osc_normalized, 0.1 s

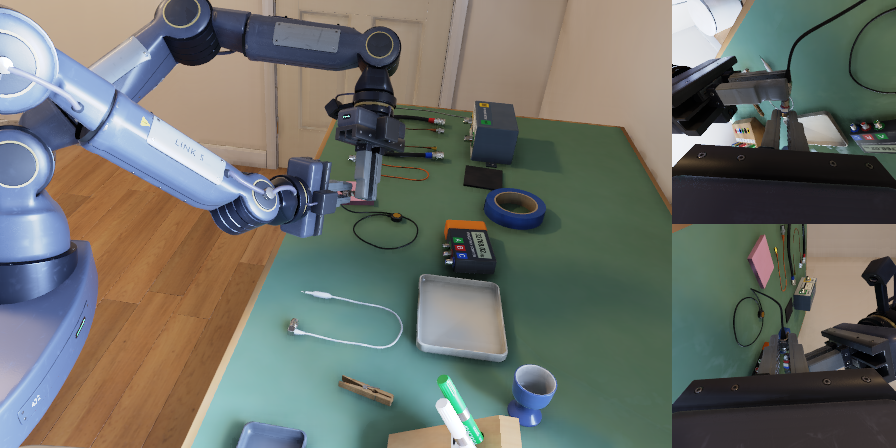R 565 237 119, 56 76 -33, 9 34 94, 11. L 601 216 134, -4 -62 -78, 73 52 -45, 8. Camera 569 -554 586, -1 83 -56, 100 4 4

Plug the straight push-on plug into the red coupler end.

[0.000, 0.000, 0.000, 0.000, 0.000, 0.000, 1.00, 0.000, 0.000, 0.000, 0.000, 0.000, 0.000, 1.00]
